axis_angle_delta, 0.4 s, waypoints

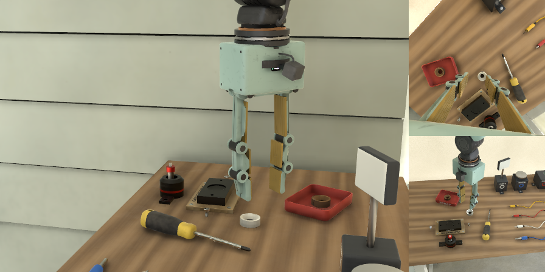R 638 -523 927, 2 -2 -100, -65 76 -3, 56. Camera -237 -620 1234, 94 21 -25, 22 -98 0

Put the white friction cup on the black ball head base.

position: -1.6 1.6 -0.6; rotation: 0.46 0.75 -0.48 1.7
